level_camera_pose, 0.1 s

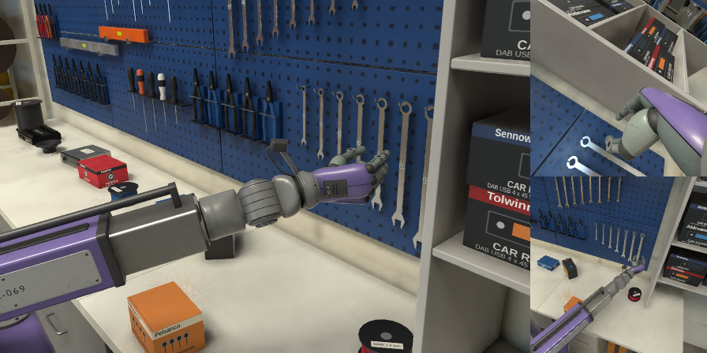R 185 280 845, 58 -17 79, 80 -2 -59, 15, tips 15 23 122, 15 70 123, 6 36 87, -9 31 79, -18 32 70. Camera 1646, -1 35 94, 100 3 0
R546570461558483579580498441015t500500500i500500500m500500500r500500500l500500500

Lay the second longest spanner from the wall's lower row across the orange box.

R552578472563480575577499436006t500504499i500492499m500499498r500499498l501500499
